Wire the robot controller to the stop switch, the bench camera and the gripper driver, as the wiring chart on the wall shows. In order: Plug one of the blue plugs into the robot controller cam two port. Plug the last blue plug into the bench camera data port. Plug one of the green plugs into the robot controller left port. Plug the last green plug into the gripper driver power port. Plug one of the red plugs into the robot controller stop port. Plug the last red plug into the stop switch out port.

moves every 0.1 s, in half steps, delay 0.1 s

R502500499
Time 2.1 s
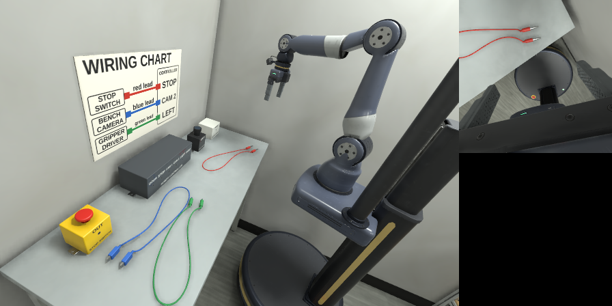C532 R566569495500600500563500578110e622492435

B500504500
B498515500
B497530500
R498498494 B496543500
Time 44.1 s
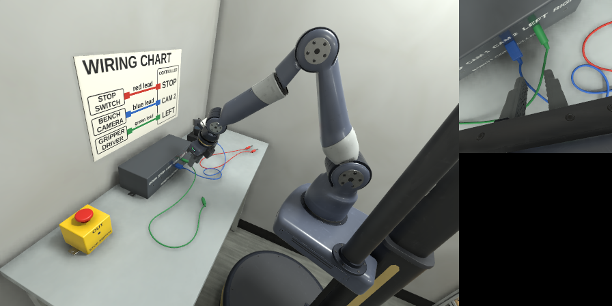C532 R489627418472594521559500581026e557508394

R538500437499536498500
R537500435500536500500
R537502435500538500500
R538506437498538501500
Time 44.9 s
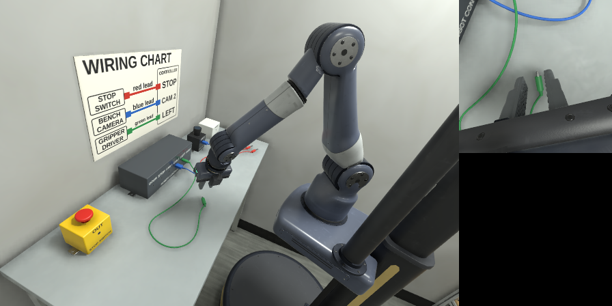C532 R504629391486594532592500539026e559505377

R516520479497512499500
R507512491
R503502497500502500500
hold
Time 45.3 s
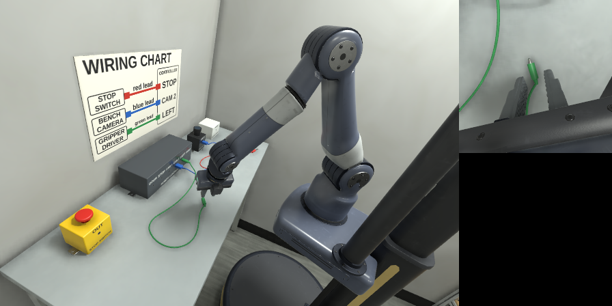C532 R506633386489594532595500532026e557507373

hold
R499510503
R497522503
R495536504500498500500
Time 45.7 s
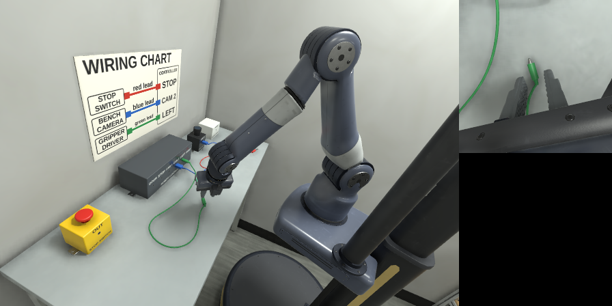C532 R506634386490594533595500531026e556507373

R493542505
R493536505
R498526505
R500518506
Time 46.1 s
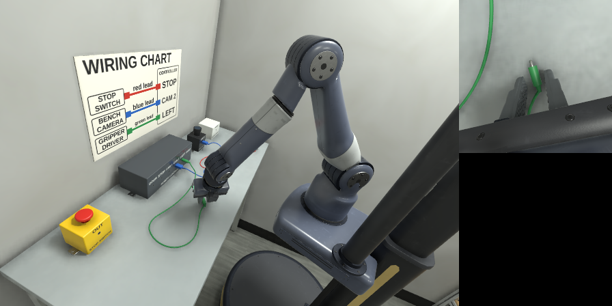C532 R504642387490594533595499532026e550512373

R500514506
R501508504
hold
hold
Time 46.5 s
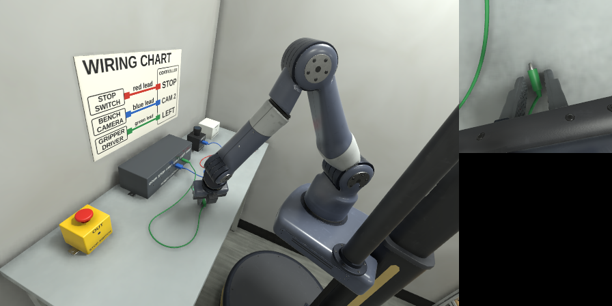C532 R504644388489594533595500532026e548514373

R503504501500500500474
hold
hold
hold
hold
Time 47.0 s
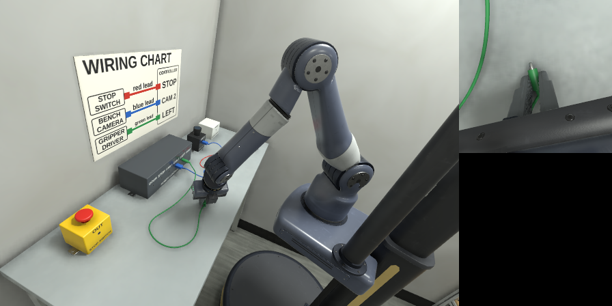C532 R504644388489594533595500532012e548514373

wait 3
R503492501
R504478505
R507460519500496500500
R510450539500492500500
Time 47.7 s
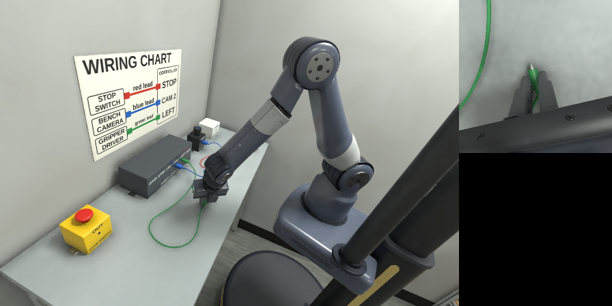C532 R504643388489594533595500532011e549513373

R510452567500488500500
R510462588500482500500
R510470599500480500500
R511474603500480500500
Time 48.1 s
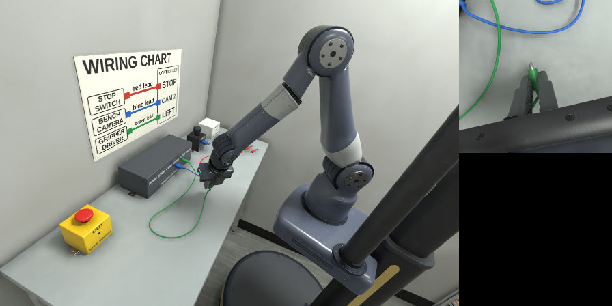C532 R506633401486594531591500541011e558506382

R511478603500480500500
R511480603503480501500
R511484603503480501500
R511488603500480500500
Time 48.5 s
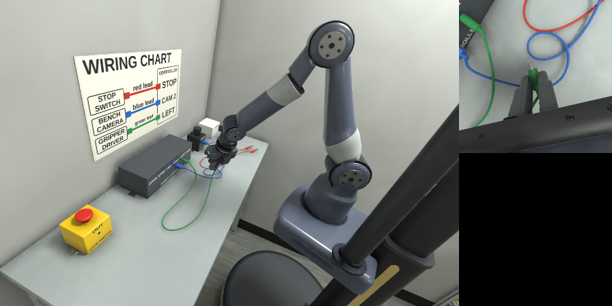C532 R508629424482594528584500554011e564503394

R512492605500478500500
R512494605502478499500
R512496605502478499500
R512500605502478499500
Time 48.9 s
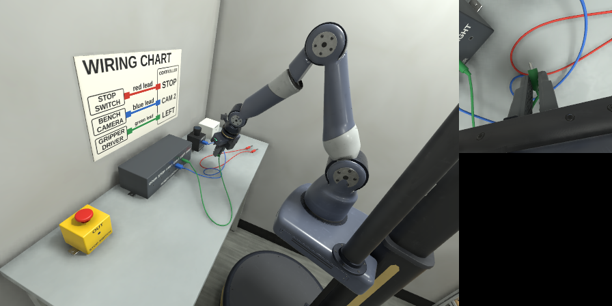C532 R511627446477594525574500567011e567504406

R511502603503480501500
R511502603500480500500
R511504603500478500500
R510506601502478499500
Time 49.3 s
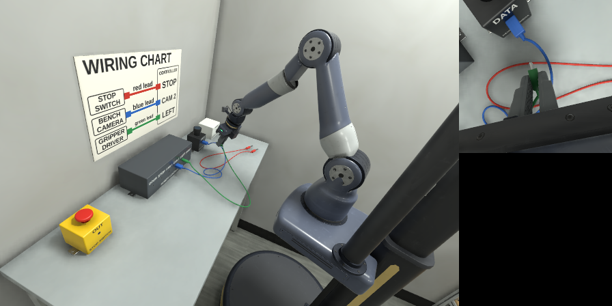C532 R513627469474594521563501578011e569509419

R512510600502478499500
R513512602501480502500
R511514603501480502500
R510516599502480499500
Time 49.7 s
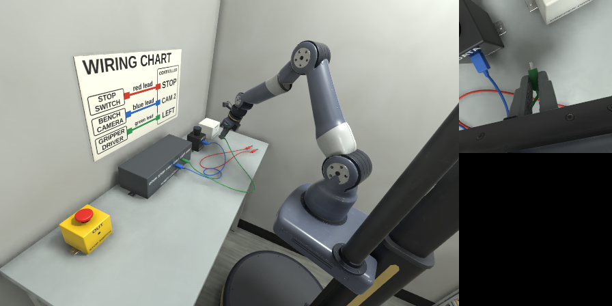C532 R515629491470594516550501587011e570517432

R506518594502482499500
R501518583501484502500
R493516556501490502500
R487510528502496499500
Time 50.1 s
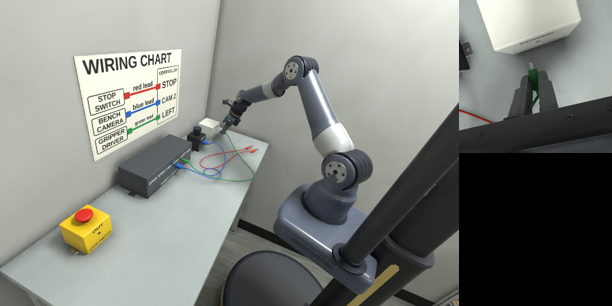C532 R516633512468594512537501593011e570530445

R488502509502498499500
hold
hold
hold
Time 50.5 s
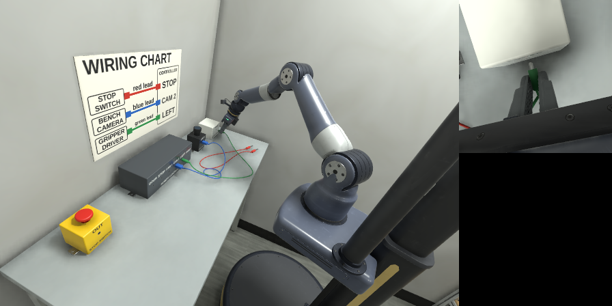C532 R514635516468594512535500594011e569534448

hold
hold
R501500497
hold
R501498497
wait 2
R496498501
R493496503
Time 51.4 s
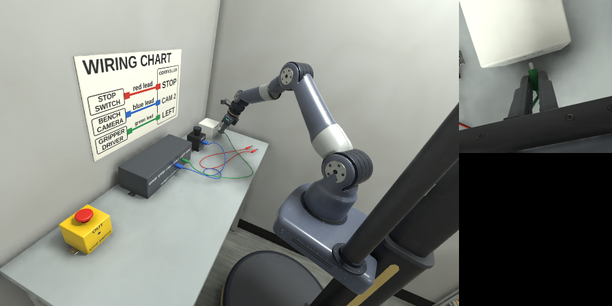C532 R514635515468594512535500594011e569534448

R490496502
R488498502
R485500506
R483500506
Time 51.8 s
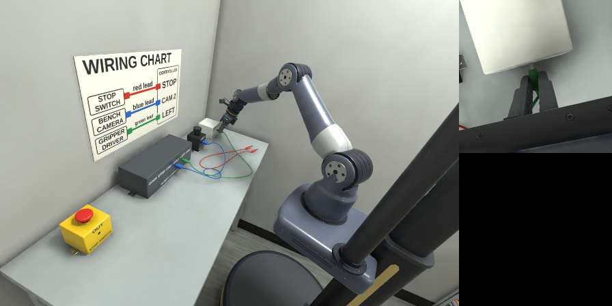C532 R512634516468594512535500594011e568535448

R481500507
R481500507
R485500506
R487500505
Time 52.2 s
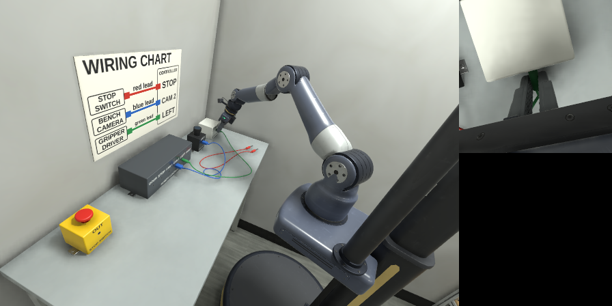C532 R510634517469594511535501594011e567537448

R493500503
R500500500
R504500499
hold
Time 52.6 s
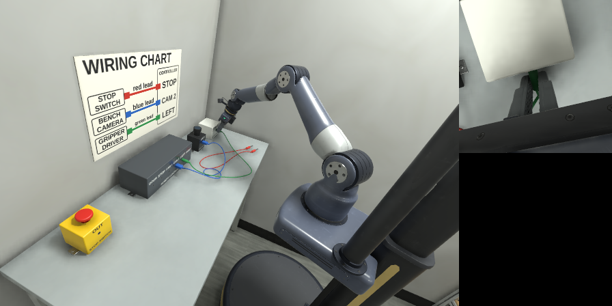C532 R510634517469594511535500594011e567537448

R503498497
hold
hold
R502498499500500500515
hold
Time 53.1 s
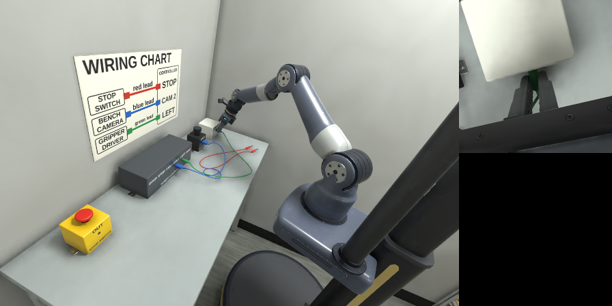C532 R510635517468594512535500594011e567536448

R500498500
R501496497
R505486496
R511474496
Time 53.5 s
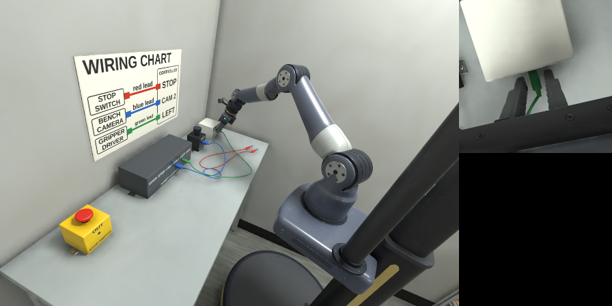C532 R510634517468594512535500594026e567536448

R519468493500508500500
R525472488500516500500
R529480485500526500500
R532490484500532500500
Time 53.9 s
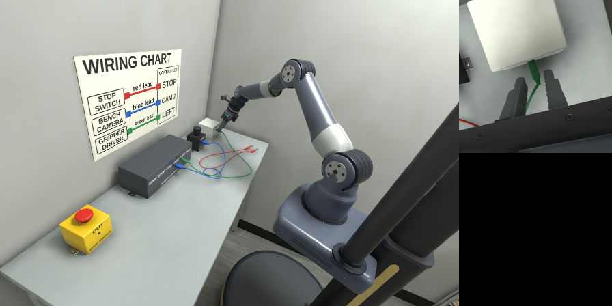C532 R514629515469594514540500592026e570530445

R533498481500536500500
R536500482500538500500
R534500483500538500500
R532500484500536500500
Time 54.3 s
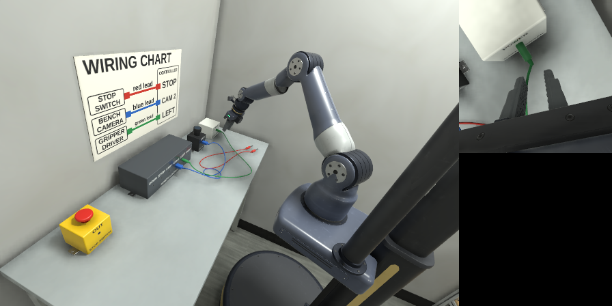C532 R521628512473594521563500578026e572523441

R533500481500536500500
R533500481500536500500
R533502481500538500500
R532500484500538500500
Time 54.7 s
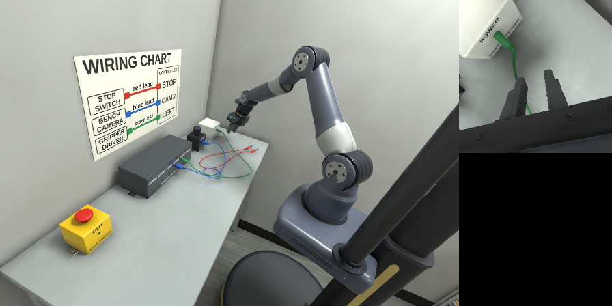C532 R528629508480594528582500557026e573519437

R534500483500536500500
R534500483500536500500
R533500481500538500500
R532500482499538498500
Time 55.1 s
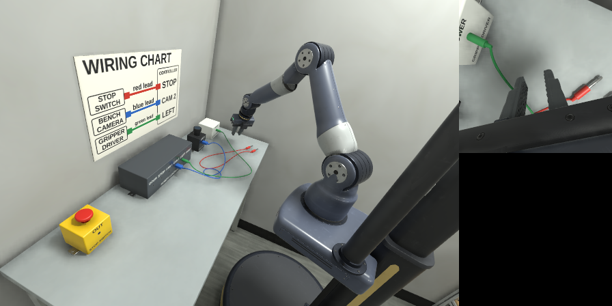C532 R535629504489594532595500532026e574516434

R534500483499536498500
R534502483500536500500
R533502481500538500500
R533500481500538500500
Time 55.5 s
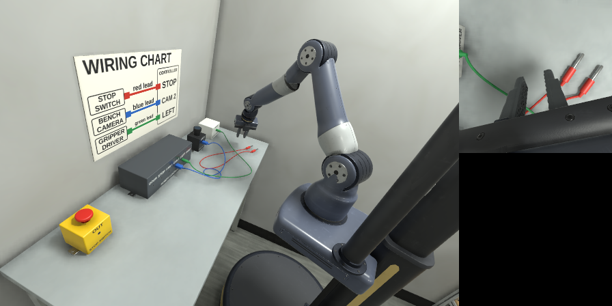C532 R542630501499594534600500505026e575514432

R534500483500536500500
R534500483500536500500
R533502481500538500500
R533502481500538500500
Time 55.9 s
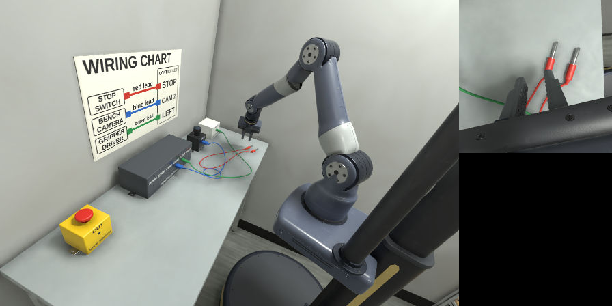C532 R549630497508594533597500477026e576512430

R534502483500538500500
R534500483500536500500
R530502484500534500500
R529506485500532500500
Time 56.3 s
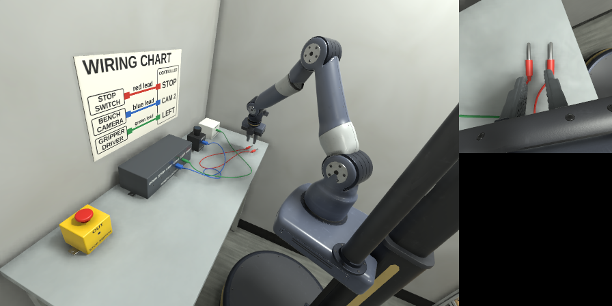C532 R556630493517594530587500450026e576511430

R521510488500522500500
R514510491499514498500
hold
R502502499500502500500
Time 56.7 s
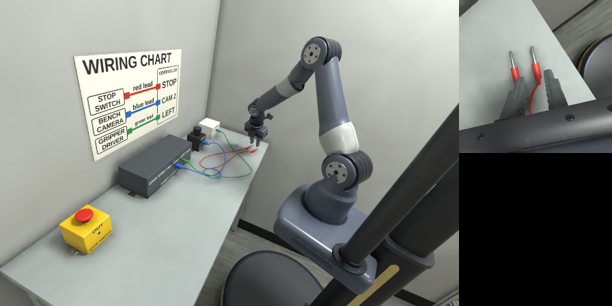C532 R561632490522594526577500436026e576512431

hold
hold
R500508500500502500500
R501520502500504500500
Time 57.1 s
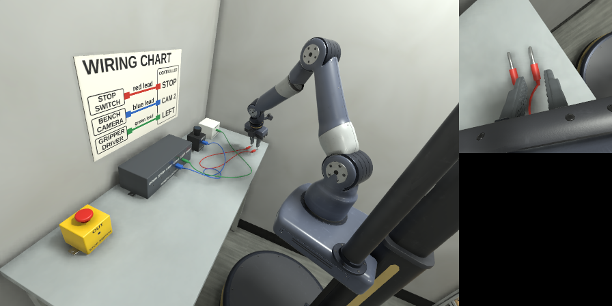C532 R561633490523594526576500435026e576512431

R501536502500506500500
R501542504500508500500
R503536503500506500500
R504526505
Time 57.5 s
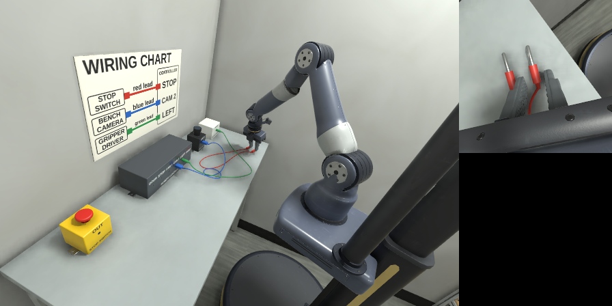C532 R561640491524594524573499432026e574517435

R506518504
R505514502
R503508501
hold
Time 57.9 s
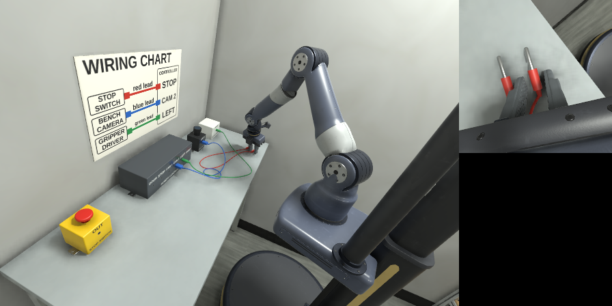C532 R562644492524594524572499431026e573520438

hold
R502504499500500500474
hold
R502506499
hold
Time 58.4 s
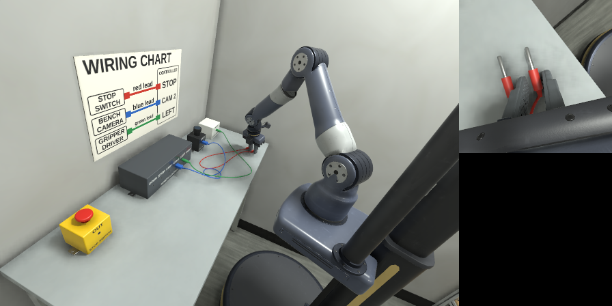C532 R561644492524594525572500431018e573520438

hold
hold
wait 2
R504492499
R502476495
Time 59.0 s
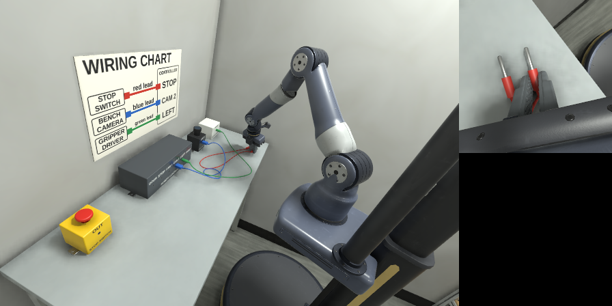C532 R561644492524594525572500431012e572520438

R491456482500492500500
R477448466500480500500
R462456450500472500500
R450466440500466500500
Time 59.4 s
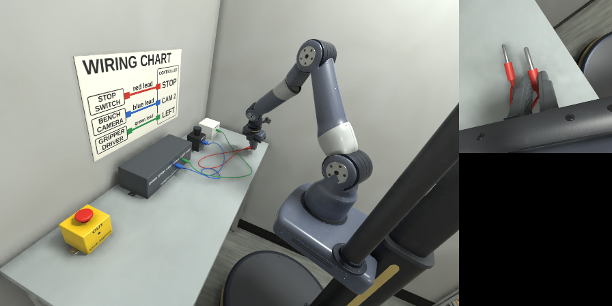C532 R558636487522594527579500438012e574514432

R446474435500462500500
R445478433498462501500
R445480433498462501500
R443482434499462503500
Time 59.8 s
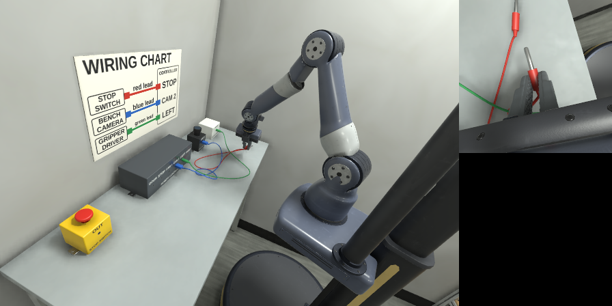C532 R546630473514594532593499463012e572508420

R446486435499462503500
R446488435500462500500
R446490435500462500500
R445494433498462501500
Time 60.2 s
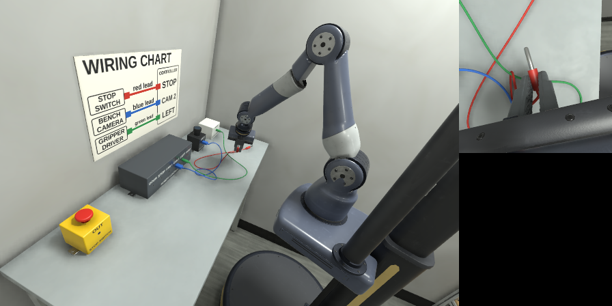C532 R533627459504594535600499491012e571504411

R446496435498462501500
R444496436500462500500
R446498435500462500500
R446500435498462501500
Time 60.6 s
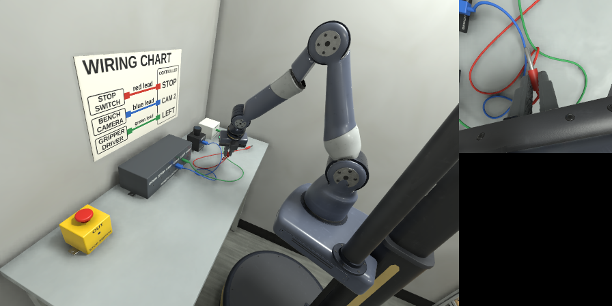C532 R521626445494594534598499519012e568503403

R446500435498462501500
R446502435499462503500
R446504435499462503500
R443504434500460500500
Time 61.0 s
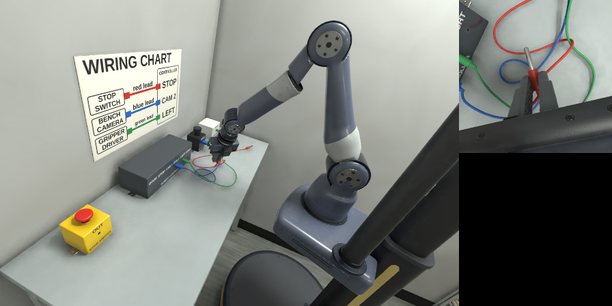C532 R509627430484594531588500547012e565503397

R446506435500462500500
R446508435498462501500
R446508435498462501500
R445510433498462501500
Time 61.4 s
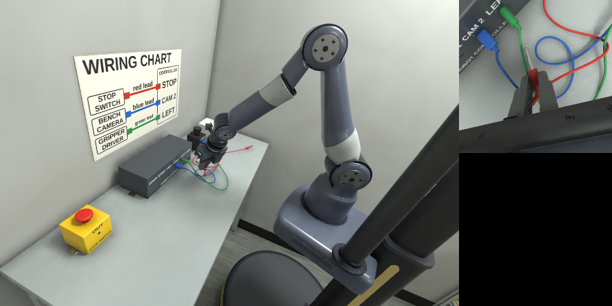C532 R496628416477594525571499570012e560505392

R447512434498462501500
R446514435500462500500
R445516439501464502500
R446518448499468503500
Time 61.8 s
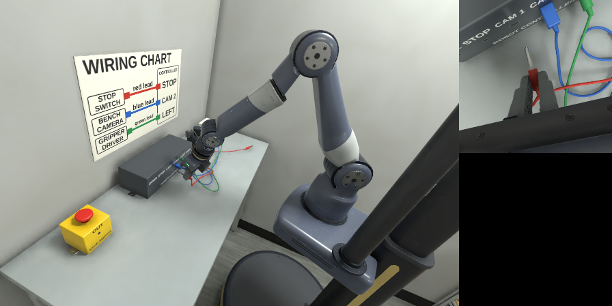C532 R483632402471594517548499588012e553509387

R456514469498478501500
R468510489498488501500
R484504497
hold
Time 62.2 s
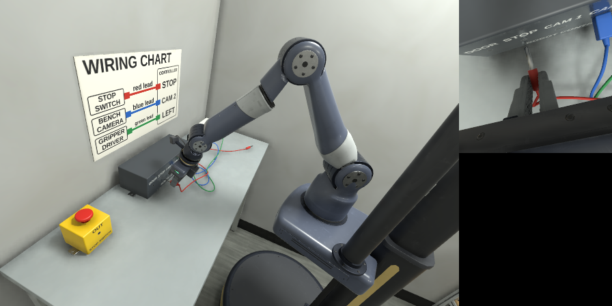C532 R474635396468594512535500594012e547514385

hold
R503498501
hold
hold
R503498503
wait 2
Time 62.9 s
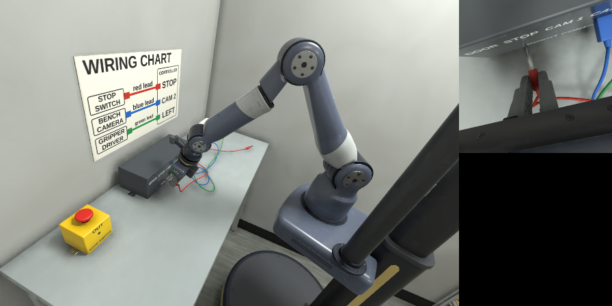C532 R474635396468594512535500594012e547515385

hold
R497498503
R493498505
R489500506
R488498507
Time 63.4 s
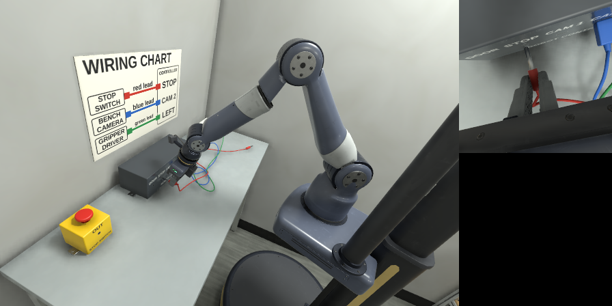C532 R473635397468594512535500594012e546515385

R486498508
R484498508
R480498510
R478498510
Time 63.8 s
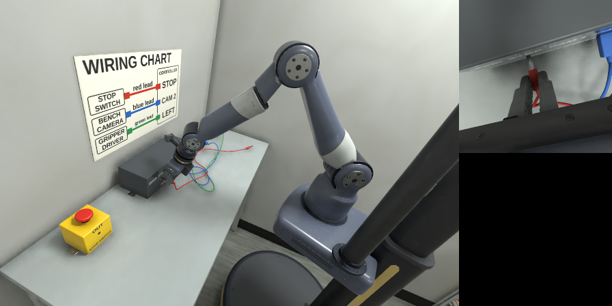C532 R470635398468594512535500594012e545517386

R478498510
R478498510
R478500510
R482498509
